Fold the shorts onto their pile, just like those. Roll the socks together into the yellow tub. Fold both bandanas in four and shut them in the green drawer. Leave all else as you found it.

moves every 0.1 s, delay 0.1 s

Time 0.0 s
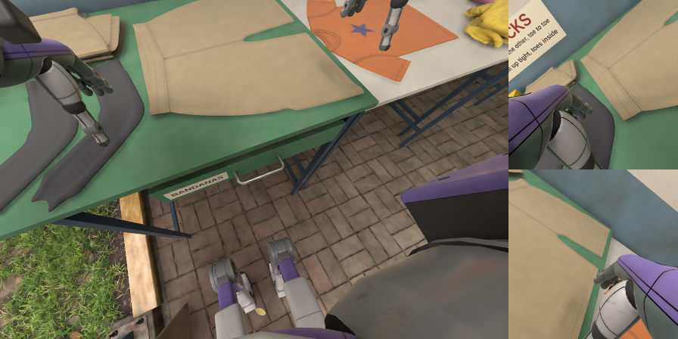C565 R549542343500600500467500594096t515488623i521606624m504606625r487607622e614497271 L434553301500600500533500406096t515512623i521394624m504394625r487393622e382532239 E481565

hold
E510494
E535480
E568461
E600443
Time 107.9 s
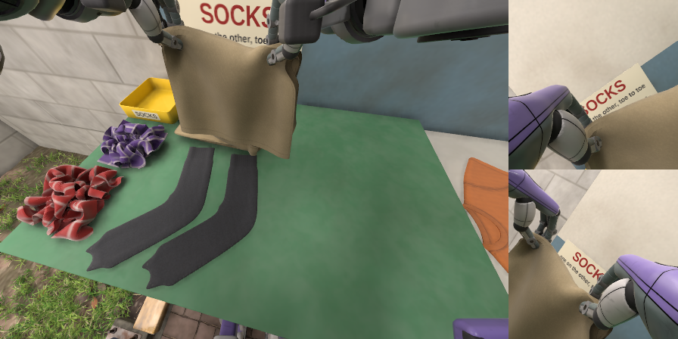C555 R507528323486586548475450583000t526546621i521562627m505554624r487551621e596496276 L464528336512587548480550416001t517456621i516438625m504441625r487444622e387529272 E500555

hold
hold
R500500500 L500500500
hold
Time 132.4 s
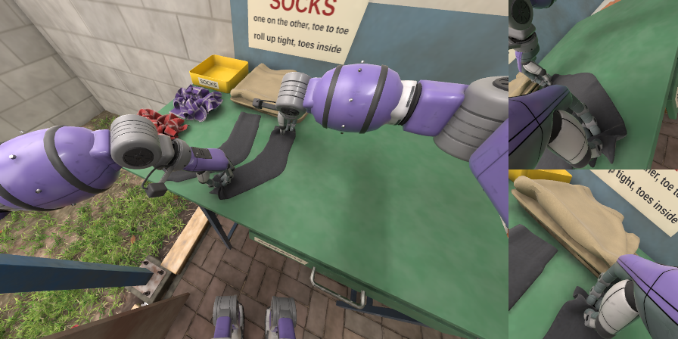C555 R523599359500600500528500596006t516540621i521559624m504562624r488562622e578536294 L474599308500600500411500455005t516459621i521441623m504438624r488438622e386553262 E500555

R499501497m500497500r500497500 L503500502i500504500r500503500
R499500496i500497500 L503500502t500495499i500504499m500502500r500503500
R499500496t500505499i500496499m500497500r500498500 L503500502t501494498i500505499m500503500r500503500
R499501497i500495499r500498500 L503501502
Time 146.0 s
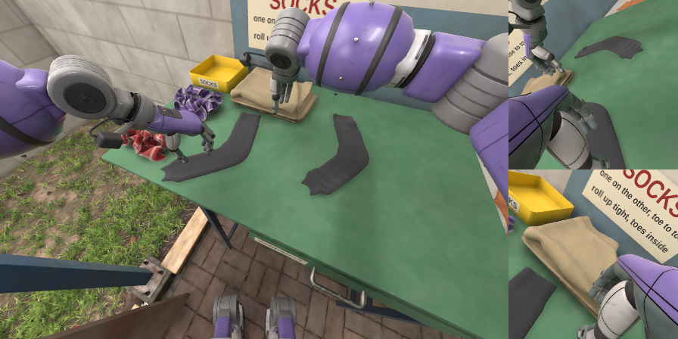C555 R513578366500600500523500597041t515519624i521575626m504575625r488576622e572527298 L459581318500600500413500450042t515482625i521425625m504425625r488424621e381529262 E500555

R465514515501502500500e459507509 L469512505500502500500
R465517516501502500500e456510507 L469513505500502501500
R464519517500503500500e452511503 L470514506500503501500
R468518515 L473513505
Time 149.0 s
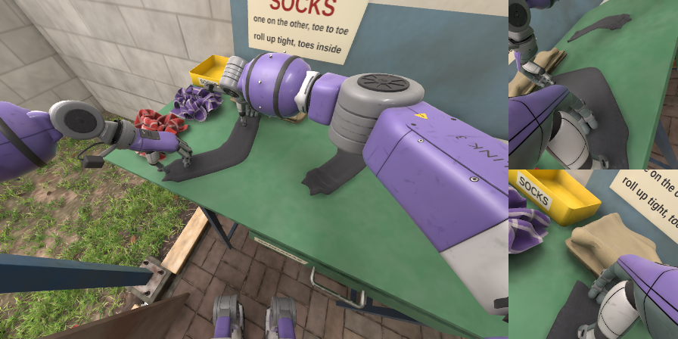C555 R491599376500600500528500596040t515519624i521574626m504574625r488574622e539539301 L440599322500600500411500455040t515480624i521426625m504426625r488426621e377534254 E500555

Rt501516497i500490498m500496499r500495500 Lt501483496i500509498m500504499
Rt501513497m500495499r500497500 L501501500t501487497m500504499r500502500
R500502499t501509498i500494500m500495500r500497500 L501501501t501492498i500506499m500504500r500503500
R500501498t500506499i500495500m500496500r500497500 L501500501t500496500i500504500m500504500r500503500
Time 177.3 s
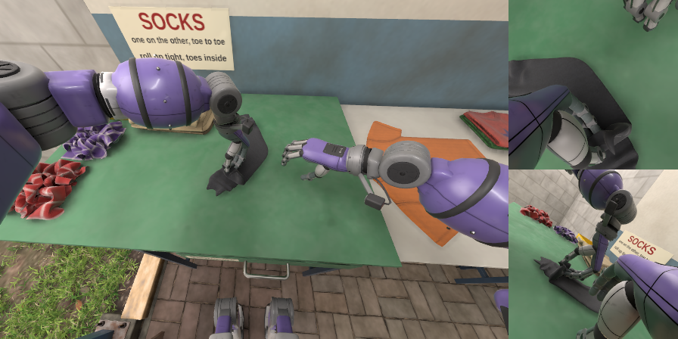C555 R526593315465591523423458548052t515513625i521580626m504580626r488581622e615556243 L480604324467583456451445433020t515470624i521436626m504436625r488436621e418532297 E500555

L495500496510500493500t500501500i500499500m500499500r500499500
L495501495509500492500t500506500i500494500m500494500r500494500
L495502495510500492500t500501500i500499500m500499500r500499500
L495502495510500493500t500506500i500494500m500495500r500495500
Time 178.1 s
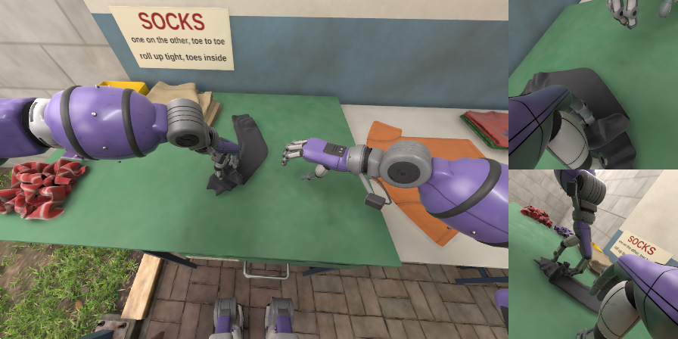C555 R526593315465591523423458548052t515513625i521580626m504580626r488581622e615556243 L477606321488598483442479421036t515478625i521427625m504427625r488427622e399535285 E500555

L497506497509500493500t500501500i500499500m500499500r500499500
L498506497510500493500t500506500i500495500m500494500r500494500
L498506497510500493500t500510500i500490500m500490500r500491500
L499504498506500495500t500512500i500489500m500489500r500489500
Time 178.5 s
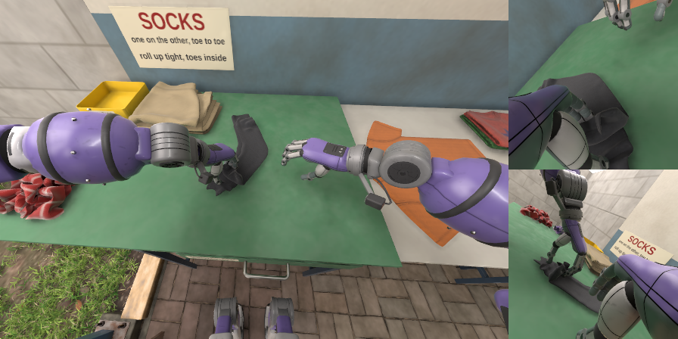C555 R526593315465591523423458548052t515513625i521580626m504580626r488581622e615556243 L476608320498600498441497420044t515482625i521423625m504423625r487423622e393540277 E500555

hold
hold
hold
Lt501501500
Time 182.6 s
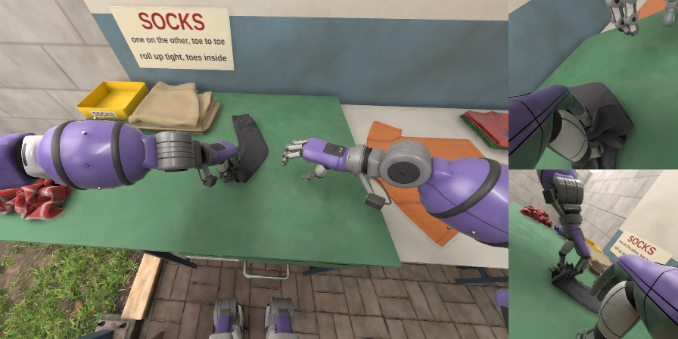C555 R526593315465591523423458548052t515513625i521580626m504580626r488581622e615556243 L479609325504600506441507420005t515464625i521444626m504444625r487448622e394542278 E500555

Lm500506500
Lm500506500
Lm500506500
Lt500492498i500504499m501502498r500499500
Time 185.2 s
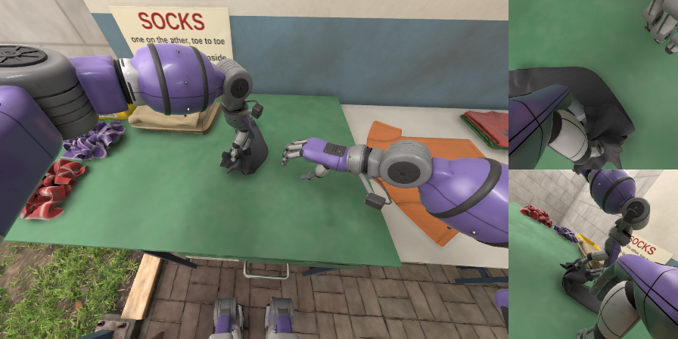C555 R526593315465591523423458548052t515513625i521580626m504580626r488581622e615556243 L484601331463578449454437437001t515463625i521447625m505447626r487452622e429530301 E500555

L504507504494500505500
L503509505494500505500
L502509504495500504500
L501506502497500502500
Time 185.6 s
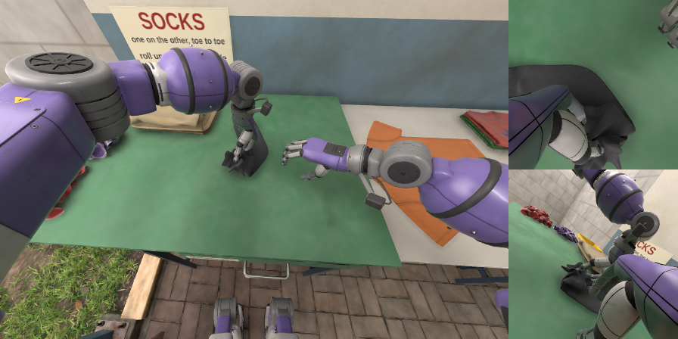C555 R526593315465591523423458548052t515513625i521580626m504580626r488581622e615556243 L485604333458569442459428444001t515463625i521447625m505448626r487453622e440533302 E500555

hold
L500500500
hold
hold
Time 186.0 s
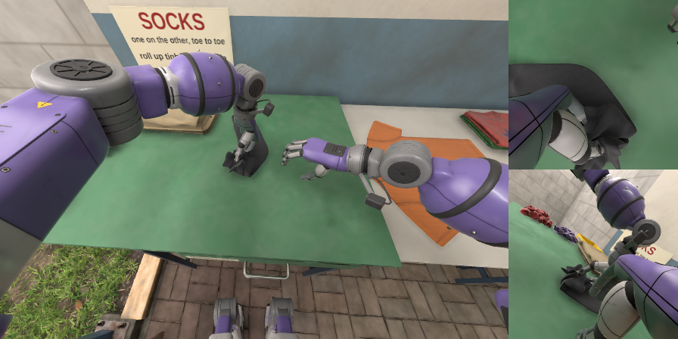C555 R526593315465591523423458548052t515513625i521580626m504580626r488581622e615556243 L486605333456567440460426446001t515463625i521447625m505448626r487453622e443535303 E500555

R503500503500499500500 L499499500t502481493i499507497m500506497r500497500
R506500506 L499498499501500500500t501492497i500501499m500500498r500493500
R507500507500498500500 L499497498t500502499i500493500m500492499r500488500
R506500506 L499497499501500499500t499500500i500497501m500496500r500492500
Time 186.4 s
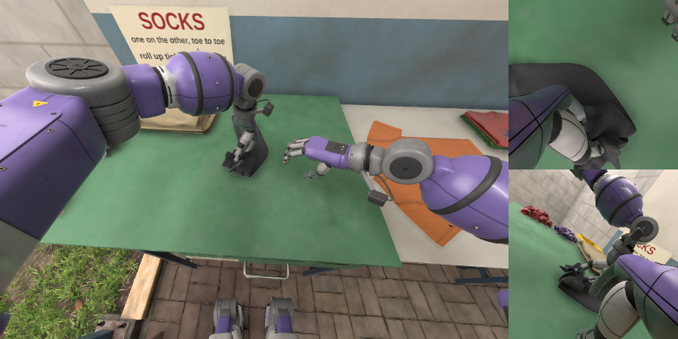C555 R527593317464591522423458547052t515513625i521580626m504580626r488581622e615556243 L485605333456568441460426445003t515463624i521445625m504446626r487448622e442534303 E500555

R506501506500498500500 L500497499501500499500t500506501i500492501m500492500r500491500
R506500507 L500498499t500504501i500496501m500496500r500495500
R507500507500498500500 L500498500501500499500t500508500i500492500m500492500r500492500
R507500507 L500498501t500501500i500500499m500499500r500499500
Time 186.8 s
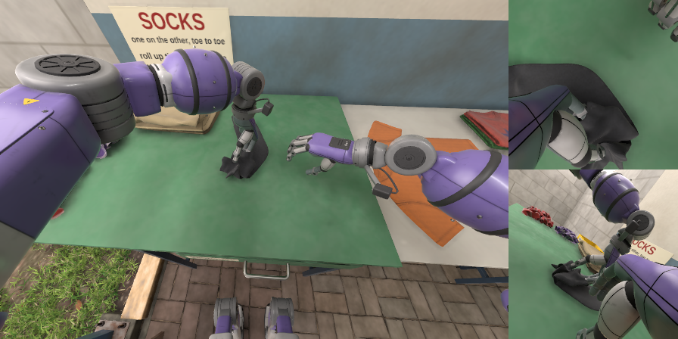C555 R530593320464591521421458545052t515513625i521580626m504580626r488581622e615556244 L485604333457569441459427445015t515468625i521438626m504438625r487438622e440534302 E500555

R506500506500498500500 L501498501502500499500t500505500i500496500m500496500r500495500
R506500506 L503498502502500498500t500501500i500499500m500499500r500499500
R507500506500499500500 L504498505502500498500t500507500i500493500m500493500r500493500
R507500507500498500500 L505498507503500498500t500501500i500499500m500499500r500499500
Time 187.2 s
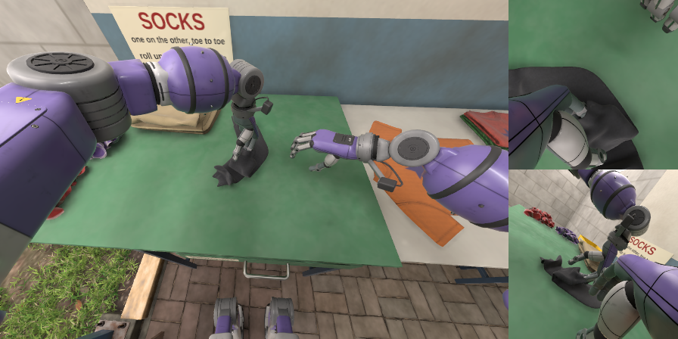C555 R533593322463591520420458543052t515513625i521580626m504580626r488581622e615556245 L486603334459571443458430442023t515472625i521434626m504434625r487433622e439533302 E500555

R506500507500498500500 L506498508503500498500t500506500i500494500m500495500r500494500
R506500507500498500500 L505498508503500498500t500501500i500499500m500499500r500499500
R506500506 L504499506503500498500t500507500i500494500m500494500r500494500
R506500506500499500500 L502499504503500498500t500501500i500499500m500499500r500499500
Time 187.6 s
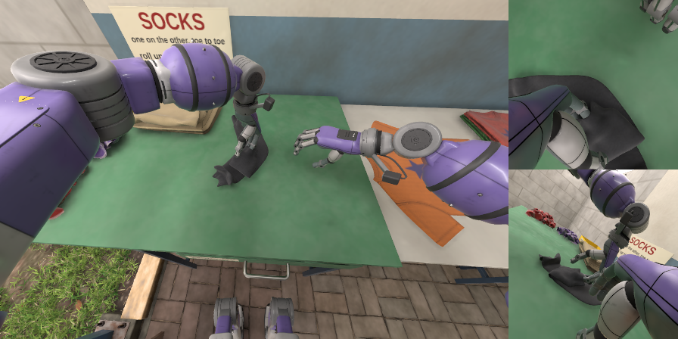C555 R535593325462591519419458541052t515513625i521580626m504580626r488581622e614558246 L488602337461575447456434439033t515477625i521429626m504429626r487429622e440533303 E500555

R504500504 L500499501507500495500t500506500i500494500m500494500r500494500e484494498
L499500498510500492500t500501500i500499500m500499500r500499500
L497500496512500491500t500506500i500494500m500494500r500494500
L497501496512500491500t500501500i500499500m500499500r500499500
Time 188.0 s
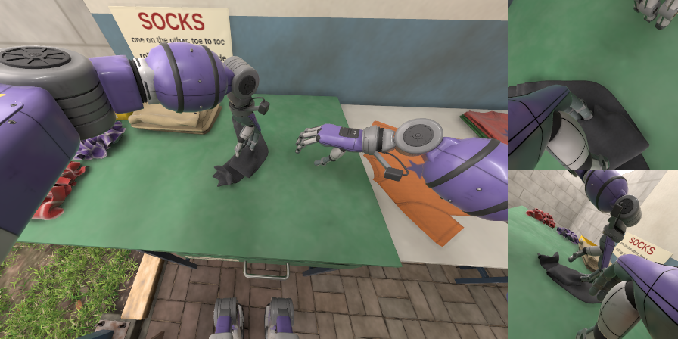C555 R537593327462591519419458540052t515513625i521580626m504580626r488581622e613558247 L489602338468584456451445432042t515481625i521425626m504425626r487424622e434531302 E500555

L497501496512500491500t500506500i500494500m500494500r500494500
L497502496511500491500t500502500i500499500m500499500r500499500
L497503496511500492500t500507500i500494500m500494500r500494500
L497504495511500492500t501502500i500499500m500499500r500499500
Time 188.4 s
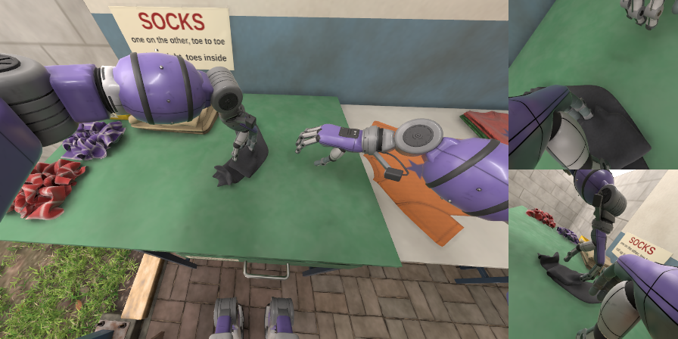C555 R537593327462591519419458540052t515513625i521580626m504580626r488581622e613558247 L488603337480594472445466424051t514486625i521420626m504420626r487420622e421531298 E500555

L496504495511500491500t501506500i500494500m500494500r500494500e476503488
L496505494511500491500t500502500i500498500m500498500r500498500
L497504495510500492500t500507500i500493500m500493500r500493499
L497504495509500493500t500503500i500497500m500497500r500497499
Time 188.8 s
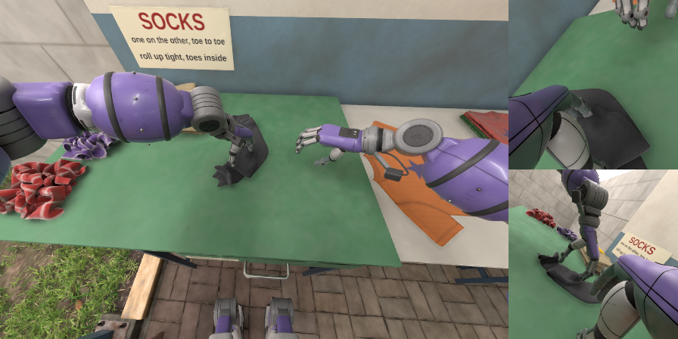C555 R537593327462591519419458540052t515513625i521580626m504580626r488581622e613558247 L487605335492599489441486420061t515491625i521415626m504415626r487415622e411533293 E500555

L496504495509500494500t500508500i500493500m500492500r500493500
L496505495509500494500t500504500i500496500m500496500r500496500
L496505495508500493500t500508499i500492499m500492499r500492500
L497504495508500494500t500509499i500492499m500492499r500491500
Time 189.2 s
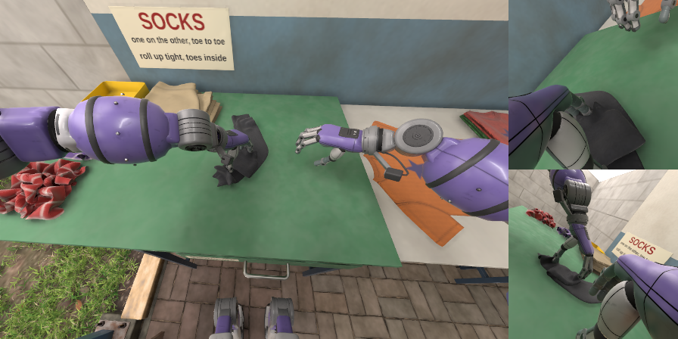C555 R537593327462591519419458540052t515513625i521580626m504580626r488581622e613558247 L486607333502600503441503419076t515498625i521408626m504408626r487407622e403538287 E500555

L498502497505500497500i500493500m500493500
Lt500504500
hold
hold
L500493500
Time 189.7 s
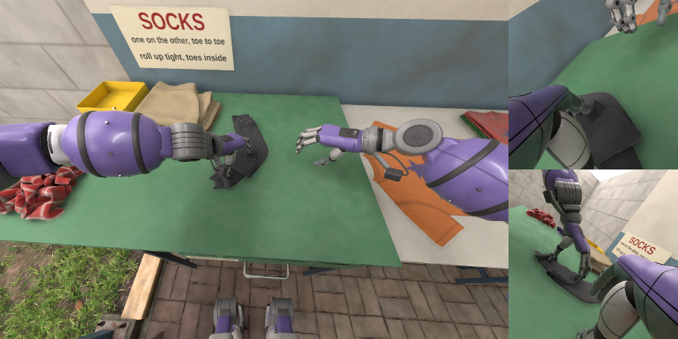C555 R537593327462591519419458540052t515513625i521580626m504580626r488581622e613558247 L485608333506599509441510420092t515507624i521399626m504400625r487399622e399542283 E500555

L499484500
L499482500
L498482500
L497484501e497487500
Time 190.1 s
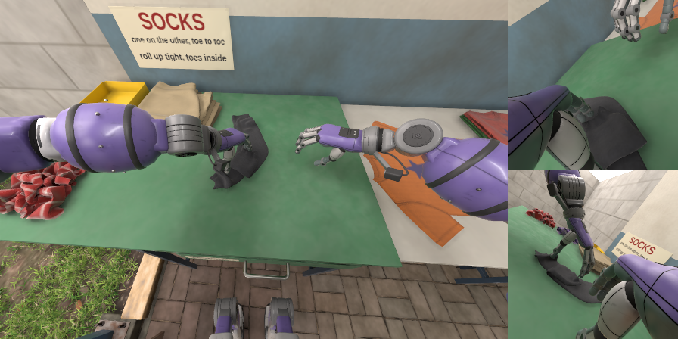C555 R537593327462591519419458540052t515513625i521580626m504580626r488581622e613558247 L485603333506599509441510420092t515507624i521400626m504400625r487399622e399539283 E500555

L497485501
R498500500499501498500 L496486500500502499500
R495500499497502496500e501493506 L493487500501504499500
R491500498497502495500 L490488501501504499500
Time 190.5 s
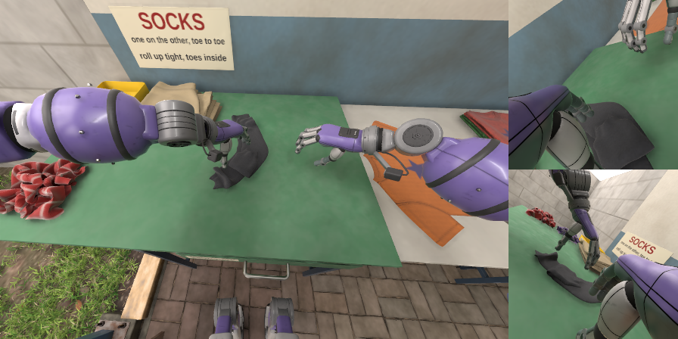C555 R536593326463591519419459541052t515513625i521580626m504580626r488581622e613558247 L483596333506599509440511420092t515507624i521400626m504400625r487399622e397534283 E500555

R487499497497502495500 L487489501500504499500
R483499496497502495500 L483488501500504499500
R479499494497502495500 L480488501501504499500
R475500493498502495500 L477489501501505499500
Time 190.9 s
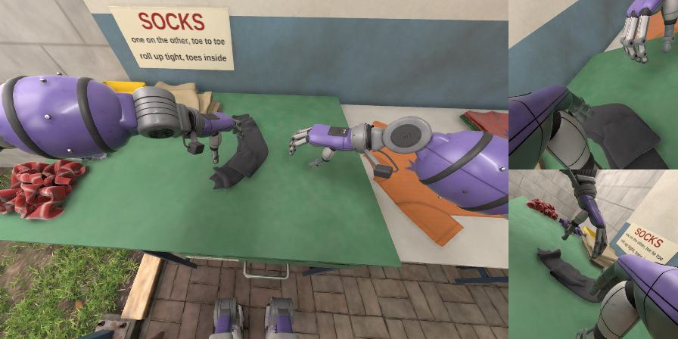C555 R531593325471594515417467545052t515513625i521580626m504580626r488581622e612557251 L478591333508599509436513424092t515507624i521400626m504400625r487399622e392530278 E500555

R472499493498502495500 L473490501501505500500
R469499492497503495500 L470490501501504500500
R465500491497503495500 L468491502500504499500
R461500490497502495500 L465491502500504499500
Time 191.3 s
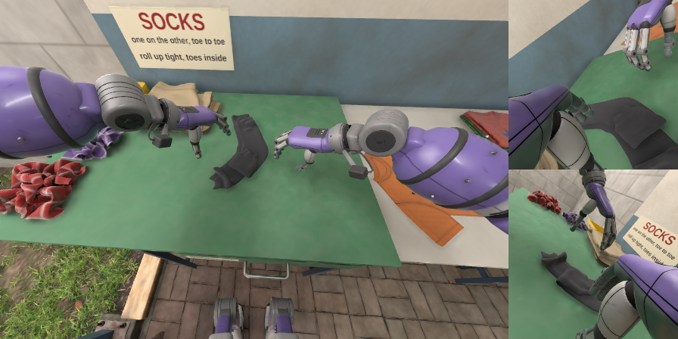C555 R520593322479597512417476550052t515513625i521580626m504580626r488581622e607561258 L467586334510599510431514429092t515507624i521400626m504400625r487399622e385527270 E500555

R459500489497502495500 L463492502501504499500e486493476
R458499489497502495500 L461493502501504499500e488497477
R456499488498502495500 L459493502501505500500e489503477
R452500487498502495500 L456494502500505500500e491502480
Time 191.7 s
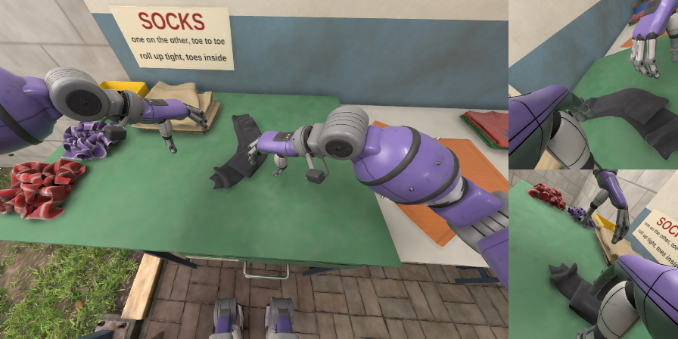C555 R502593317487599508417484553052t515513625i521580626m504580626r488581622e594568269 L451582335512599511427516434092t515507624i521400626m504400625r487399622e379524259 E500555

R454500488497502496500 L458496502500504499500
R471500492498501497500 L473497501
R491499497
hold
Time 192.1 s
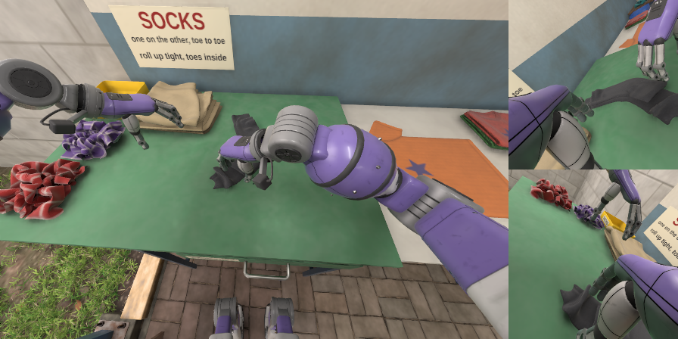C555 R485593312493600505418492556052t515513625i521580626m504580626r488581622e577573279 L435580335514598511424518438092t515507624i521400626m504400625r487399622e376525252 E500555

hold
R488506503499501499500t500501500i500499500m500499500r500499500 L498503498501503499500
R476512505499503498500t500502500i500498500m500498500r500498500 L496505496502505498500
R472514506499503498500t500505499i500497499r500498500e472504508 L495505495502505497500
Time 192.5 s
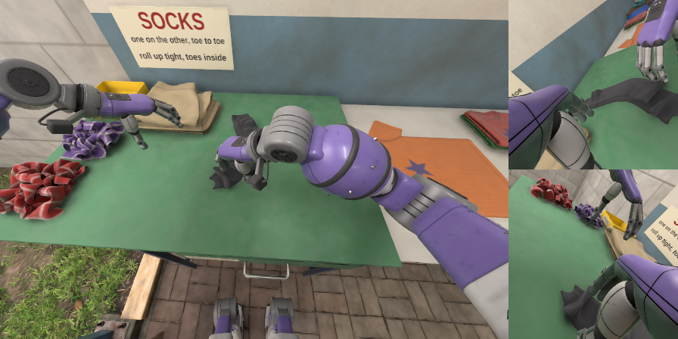C555 R483594313494600504418492557051t515514625i521580626m504580626r488581622e574573280 L434580335515598511422518440092t515507624i521400626m504400625r487399622e375526251 E500555

R475514505498503498500t500502500i500498500m500498500r500498500e475502507 L496504494501504497500
R479513504498503498500t500503500i500497500r500498500 L496504494501504497500
R483512503499503498500t501509499i500494499m500497499r500497500 L496505494502505497500
R488512502499503498500t500502500i500499500m500499500 L496504495502505497500
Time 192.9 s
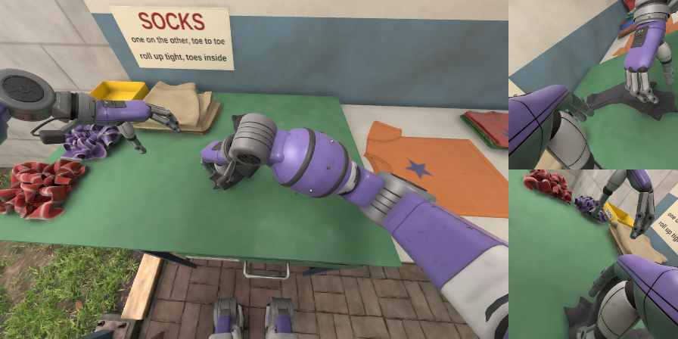C555 R472600315497600502420497561045t515517624i521576625m504577625r488578622e563575283 L432582332520597512419523446092t515507624i521400626m504400625r487399622e375527249 E500555

R492512502499503498500t500507499i500496500m500496500 L496504495502505497500
R496512501t499496500i500502500m500499500 L496505495502505497500
R499511500i500502500 L496505495501505497500
R500511500 L496505494501505497500
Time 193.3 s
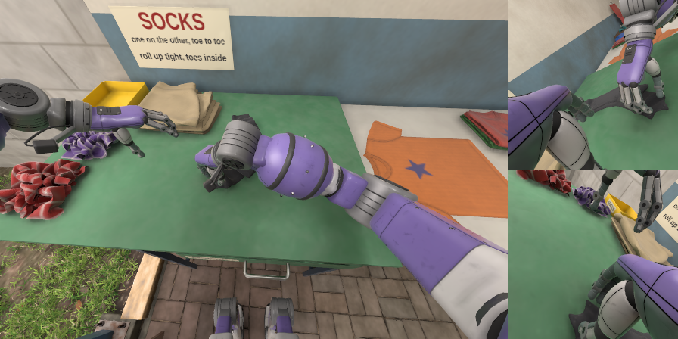C555 R468605316500600500423500563035t515523624i521572625m504574625r488576622e558577283 L431584330525596514417529453092t515507624i521400626m504400625r487399622e374529247 E500555

R500511500 L496504495502505497500
R500508500 L496505495502504497500
R501506500t500502500i500498500m500498500r500497500 L496505494501504497500
Rt501505500m500499500r500494500 L496505494501505497500
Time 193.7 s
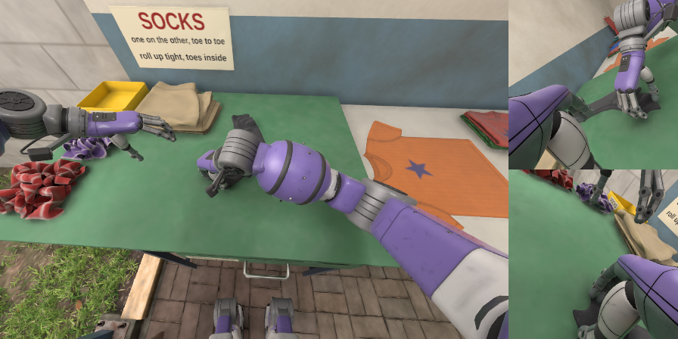C555 R468609316500600501423500563042t515518624i521575625m504575625r488576622e558578282 L429586328531594514415534460092t515507624i521400626m504400625r487399622e374530246 E500555

Rt501514498i500493499m500497500 L496504496502505498500
Rt502522496i500489498m500494499r500496500 L498503498501503499500
R500503500499500500500t502518496i500489498m500494499r500497500
Rt501507499i500495500m500495500r500495500
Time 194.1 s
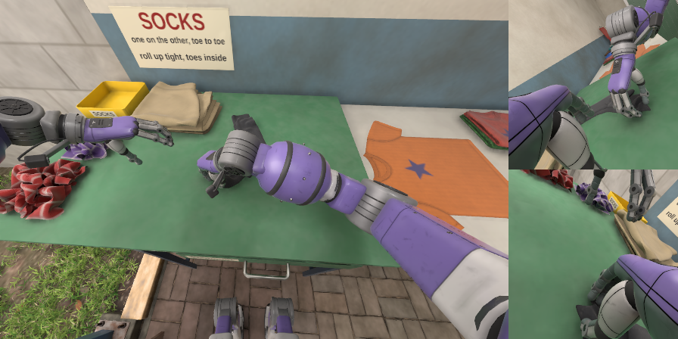C555 R468610316500600501423499563023t516531622i521568624m504571624r488570622e558579282 L428588326534593514414537466092t515507624i521400626m504400625r487399622e374531246 E500555

Rt500499501r500495500
Rt499494502i500502501m500500501r500498500
Rt499489503i500505501m500503501r500503500
Rt499487502i500507501m500504501r500505500
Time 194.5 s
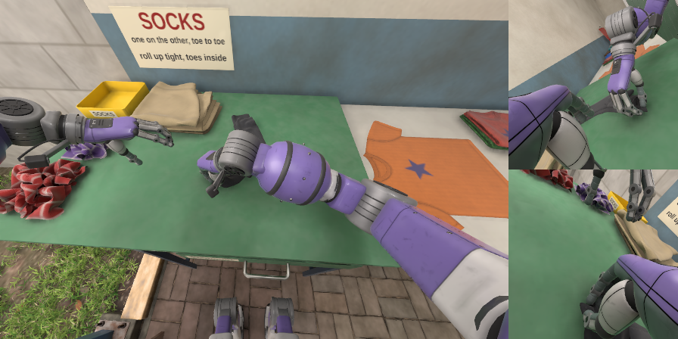C555 R468610316500600501423499563013t516537622i521563624m504566624r488566622e558579282 L428588326534593514414537466092t515507624i521400626m504400625r487399622e374531246 E500555

Rt499488502i500507501m500504501r500505500
Rt499489502i500506501m500504502
Rt500496501i500501500m500500501r500499500
Rt500503500i500498500r500494500
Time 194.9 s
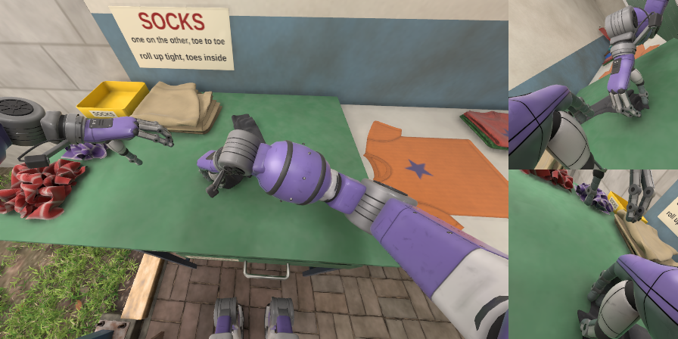C555 R468610316500600501423499563029t515526624i521570625m504569625r488571622e558578282 L428588326534593514414537466092t515507624i521400626m504400625r487399622e374531246 E500555

Rt501510498i500494499m500498499
Rt502516496i500492498m500497499
Rt502517495i500491498m500496499
Rt501514495i500492498m500496499r500499500
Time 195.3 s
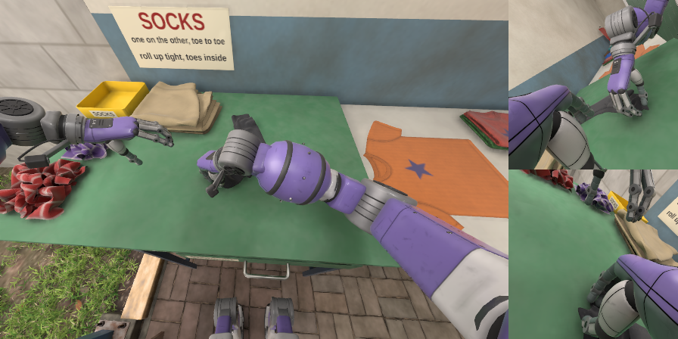C555 R468610316500600500423500563017t516534622i521565624m504567624r488565622e558579282 L428588326534593514414537466092t515507624i521400626m504400625r487399622e374531246 E500555

Rt501509497i500494499m500496500r500498500
Rt500506499i500495499m500497500r500497500
Rm500497500r500497500
Rt500505499i500495499m500497500r500496500
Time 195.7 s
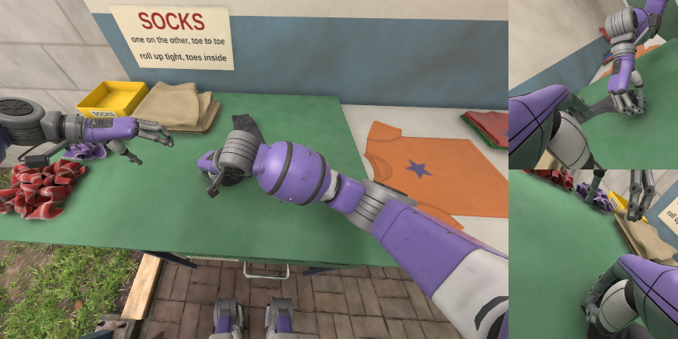C555 R468610316500600500423500563000t517547618i521557623m504562623r488563622e558579282 L428588326534593514414537466092t515507624i521400626m504400625r487399622e374531246 E500555

Rt501505498m500497500r500496500
Rt501506498i499493498m500497500
Rm500497500r500498500
Rt501507498r500498500
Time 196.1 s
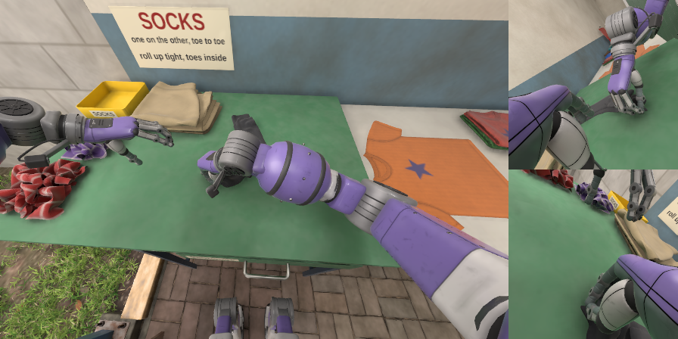C555 R468610316500600500423500563000t516548619i521557623m504559623r488559622e558579281 L428588326534593514414537466092t515507624i521400626m504400625r487399622e374531246 E500555

Ri500492498m500497500r500498500
Rt501508497r500498500
Ri500491497m500496499r500498500
Rt501509496m500496499r500498500
hold
Rm500496499
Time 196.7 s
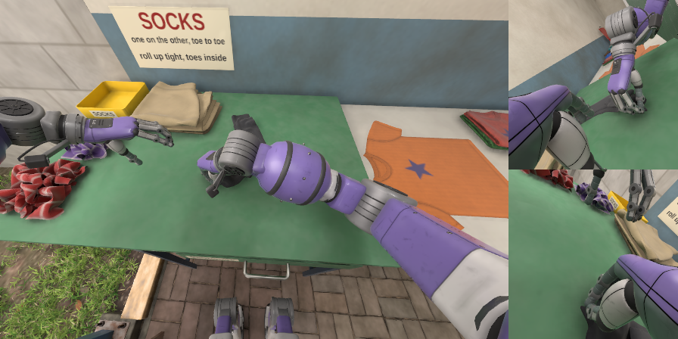C555 R468610316500600500423500563000t516548620i521556624m504558624r488555622e558579282 L428588326534593514414537466092t515507624i521400626m504400625r487399622e374531246 E500555

Ri499491497
hold
Rt502510496r500499500
Ri499491496m501496499
hold
R501501500i499490496r500499500
R501497501498500501500t501511495
R502492502497500502500m500495498
R503489504496500502500
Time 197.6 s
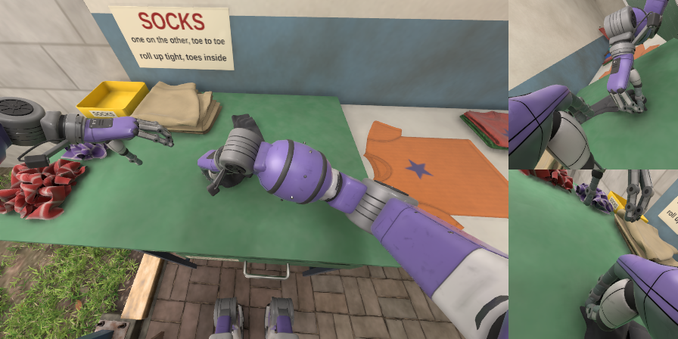C555 R469609316499600499423500563000t516548620i520556624m504557624r488554622e558578282 L428588326534593514414537466092t515507624i521400626m504400625r487399622e374531246 E500555

R503488504496500503500
R504489505496500503500
R505490506496500503500
R507491508496500503500
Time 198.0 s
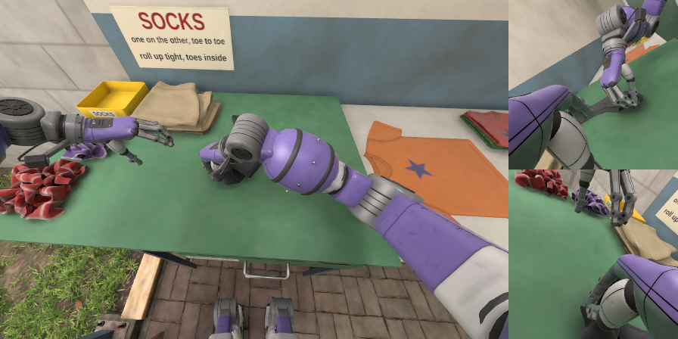C555 R470604317495600493422501563000t516548620i520556624m504557624r488554622e560576283 L428588326534593514414537466092t515507624i521400626m504400625r487399622e374531246 E500555

R509491510495500503500
R510491512495500503500
R511492514495500504500
R512494514495500504500
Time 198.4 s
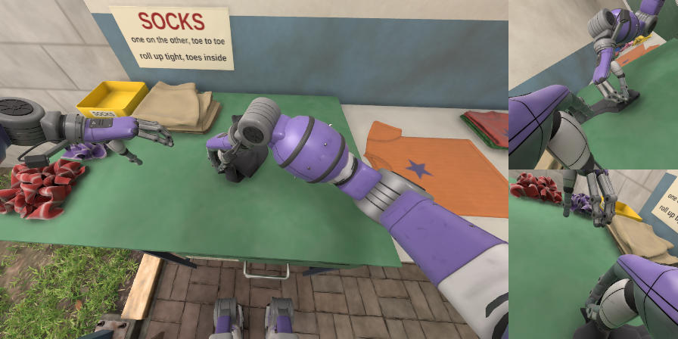C555 R474600322490598486422501563000t516548620i520556624m504557624r488554622e563574284 L428588326534593514414537466092t515507624i521400626m504400625r487399622e374531246 E500555

R513496515495500503500
R512499515496500503500
R511501513497500503500
R511503513497500503500
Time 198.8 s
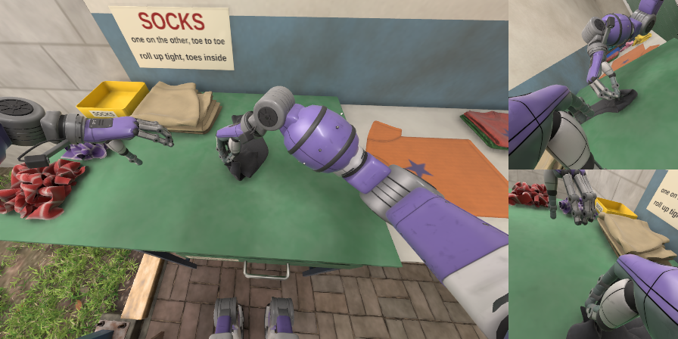C555 R479599328485597479422502563000t516548620i520556624m504557624r488554622e565572285 L428588326534593514414537466092t515507624i521400626m504400625r487399622e374531246 E500555

R511504513496501503500
R510505512496501503500
R510505511497500502500
R508505509498500501500
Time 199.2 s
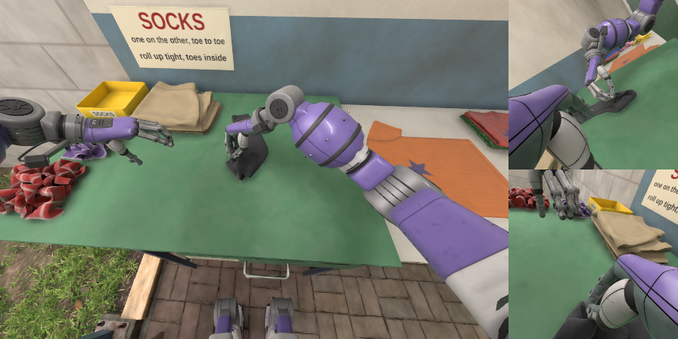C555 R483600333480594474423502563000t516548620i520556624m504557624r488554622e567572284 L428588326534593514414537466092t515507624i521400626m504400625r487399622e374531246 E500555

R507505508
R506505507
R506506507
R505507506
